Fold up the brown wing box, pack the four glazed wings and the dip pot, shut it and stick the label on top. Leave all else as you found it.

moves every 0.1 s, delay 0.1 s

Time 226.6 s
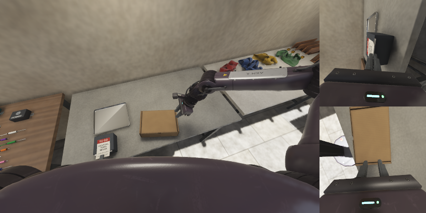C557 R524646329466594498494500600030e601541296 L416668272476531592508595470001e394586193 E500557

L501500499
L500494500
L500486502
L499477504
L499472505
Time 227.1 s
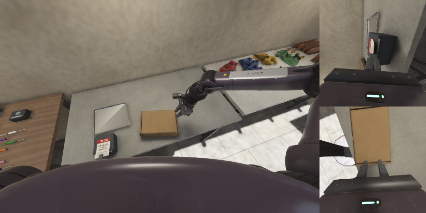C557 R524646329466594498494500600030e602541296 L416663273476534591509594467000e392583193 E500557

L499469505
L499467505
L501467507500502500500
L510470515500509500500
L521476524501518500500e473480540
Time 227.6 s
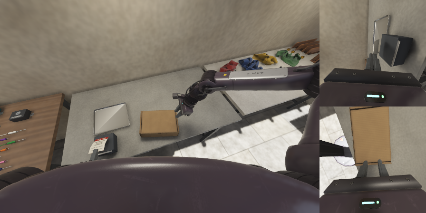C557 R524646329466594498494500600030e602541296 L416647277479535591508594466000e382572198 E500557

L530487529501525501500e473483552
L534496531500529501500e478484559
L536499530500530500500e482479557
L536498529500531500500
L536498528500531501500
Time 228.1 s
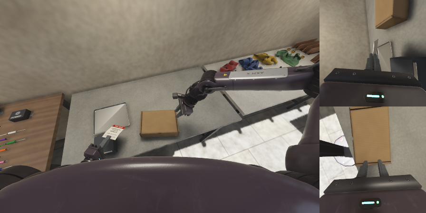C557 R524646329466594498494500600030e602541295 L433642294526535590490594467000e370562225 E500557

L536499527499531501500
L536499527499531500500
L534499527499530500500
L531499524499528501500
L528499522499527501500
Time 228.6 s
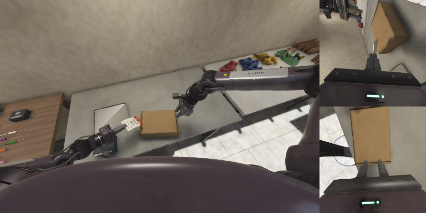C557 R524646329466594498494500600030e602541295 L452641309570536562472593477000e368555236 E500557

L526499521499526500500
L525498520499524500500
L526498520499523500500e522557523
L531499519499523501500e530558537
L536500517499522501500e535549549
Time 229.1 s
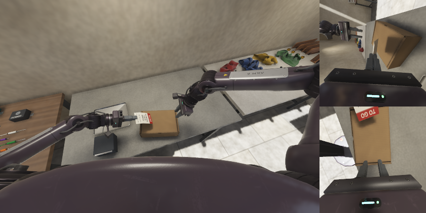C557 R524646329466594498494500600030e602541295 L466642321590537523464593491000e375580238 E500557

L540503511500516500500
L541505505500509500500
L534506500
L524504499
L512502499
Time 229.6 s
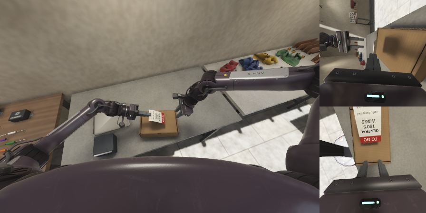C557 R524646328466594498494500600030e602541294 L486644326593537504463593498000e389597256 E500557

hold
L500500499
L500500499
hold
L500505498
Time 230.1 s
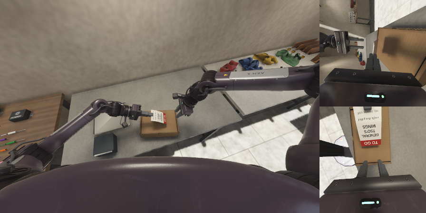C557 R524646328466594498494500600030e602541295 L488644326593537505463593498000e391598257 E500557

R499500498 L501510498
R492506498 L501515499
R484514497 L500519500
R477521497500501500500 L500521499
R472525496e474515518 L499521499
